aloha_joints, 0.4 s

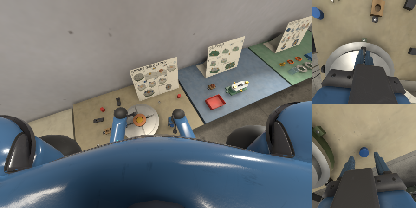R joints -16 -20 113 0 -93 16, 298 -152 60, 0 0 -100, 0 -100 0, 60. L joints -6 -20 121 -12 -105 109, 293 237 108, -6 20 -98, 96 27 0, 8. Torso joints 845. Base. Camera 91 -3 899, 42 -2 -91, -5 -100 0
[-0.105, -0.355, 2.106, -0.203, -1.828, 1.907, 0.09, -0.283, -0.354, 1.970, 0.002, -1.618, 0.281, 0.64, 0.845, 0.000, 0.000, 0.000]

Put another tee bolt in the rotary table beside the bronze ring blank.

[-0.189, -0.326, 2.084, -0.195, -1.851, 1.990, 0.00, -0.282, -0.352, 1.945, 0.002, -1.596, 0.280, 0.64, 0.845, 0.000, 0.000, 0.000]
